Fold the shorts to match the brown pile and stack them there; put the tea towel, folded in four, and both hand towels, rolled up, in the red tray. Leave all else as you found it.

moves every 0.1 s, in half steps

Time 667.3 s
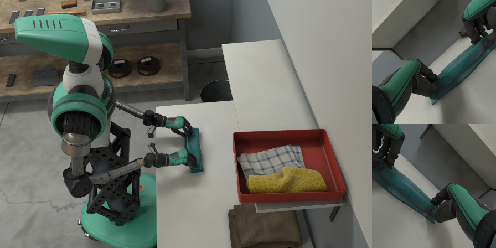C548 R489857506557582508579443523007t515531624i520553626m503552626r487548622l472549609e375809450 L484858549558581496420558516003t517466625i522447626m504447626r487453621l472451609e365810593

hold
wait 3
R497502499501500508500t501517495 L497502497501498508500
R494502500499502515500t501511497i501494498m501500499r499505501l499506501 L494502496501498516500t499488496i498505498m500501498r499494501l499495501
R494498500498502520500t500498499i501512501m500511499r499513501l498515501 L494500496501498521500t499503498i499490500m500489499r499486501l497484502
R494494500499502523500t499489500i501518500m500524501r499522500l500527500 L495496497498500524500t498514499i499481500m500476501r499477501l500475500
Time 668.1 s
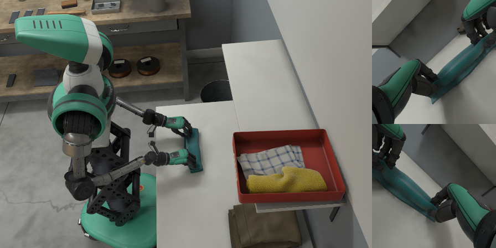C548 R488858506550586507584450522010t516531624i521556627m504556626r487553623l471555610e378808445 L483858548550587498415550515007t516466625i521444627m503444626r487447622l471445610e368809598

R496492501500500525500t499486500i500520499m500520500r500522499l501520500 L497490499496500525500t498517499i500479498m501480499r500474500
R500488500503500527500t499487500i499517497m501514499r501515499 L500486500496500525500t499516500i499482498m501485499r501484499
R504484501503500527500t500495500i500508499m501504499r501508499l501506499 L502482499496500527500t500507500i500492499m501496499l501493499
R506480500501500529500i500502499l501504499 L504480501497500528500t500501500i500499500m500499500
R509476501500500532500 L509476501496502531500e558492527
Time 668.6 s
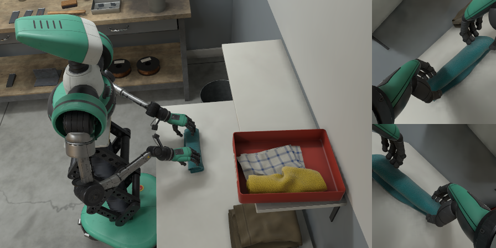C548 R487855506527596508593472522045t515517624i521577625m504576625r487576621l472577610e390806437 L482855548528596495405528513045t515483624i521423625m504423625r487424621l472423609e379808607

R513472502501500534500i500499500 L513474502496502533500t500499500e566492520
R520474502499500534500 L520472502499502534500
R524476502498498532500 L524474502499502534500
R524482502498498530500 L526480502500502530500
R522488503498498524500 L521486499499502523500
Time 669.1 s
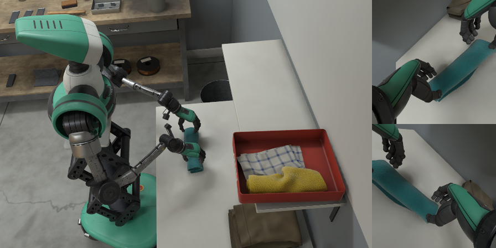C548 R490849507498600506597501523044t515517624i521576625m504576626r487576621l473578609e407805438 L486849549498600493401499515043t515482624i521424625m504424625r487424621l472422609e396806609

R513492502500498513500 L512494498501502515500
R504496501501500504500
hold
L498498501
hold
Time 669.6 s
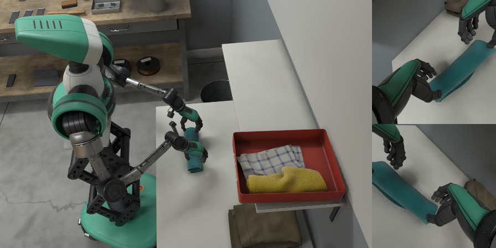C548 R492848507492599506597506524044t515517624i521576625m504576626r487576621l473578609e410804439 L487848549492599494401493516043t515482624i521424625m504424625r487424621l472422609e400806607

R501500502498500501500 L501498504
R502500506497502503500 L502494512501498497500
R506500511495506504500 L502488525501496496500
R508500516490510508500 L503482539502494493500
R510500524486512509500 L505480551504492492500
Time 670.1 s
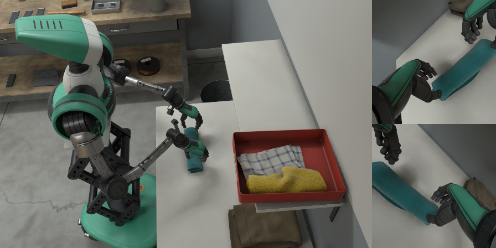C548 R493848509488599502597511519044t515517624i521576625m504576626r487576621l473578609e413805444 L488846554495600494401496513043t515482624i521424625m504424625r487424621l472422609e398805610

R512500530487512511500 L505480558504490492500
R511502532487512511500 L505480559503490490500
R510504537486514509500 L505480558503492490500
R510508543486514509500e543492557 L505480558504492492500
R510510543486512509500e549484551 L503484560504492494500
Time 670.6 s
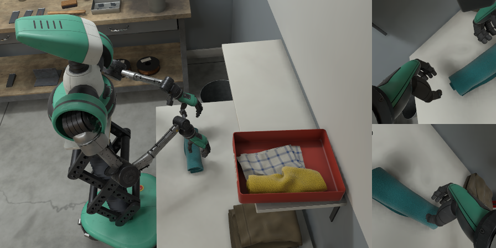C548 R495849518478597492597522505044t515517624i521576625m504576626r487576621l473578609e423805458 L489841570503600497400503505043t515482624i521424625m504424625r487424621l472422609e392801618

R510512537486512509500e546480543 L506486561504492492500
R508512529490510508500e534484539 L505488559504492492500
R505512521494508506500 L503488560502492493500
R503516514495506504500 L503490560501492491500e479476532
R502518512495504504500 L503490560501492491500e481476530
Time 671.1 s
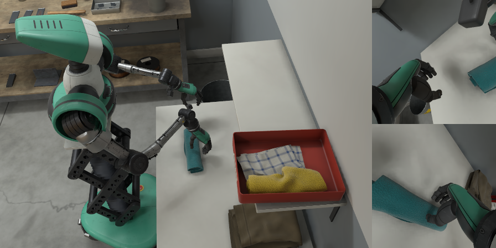C548 R497853525471594485596529495044t515517624i521576625m504576626r487576621l473578609e431802469 L491837586511599500401511497043t515482624i521424625m504424625r487424621l472422609e387796626

R501516508497504503500 L504492549500494494500
R501512504 L503496535501496496500
R501514502500502500500 L502498518
R500514500
R499516498
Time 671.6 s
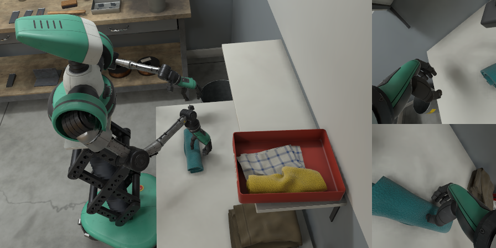C548 R497857527469594484595530492044t515517624i521576625m504576626r487576621l473578609e431801472 L491836594514599501401514494043t515482624i521424625m504424625r487424621l472422609e384793630

R499514498
R500514500
R500514500
R499510498
hold
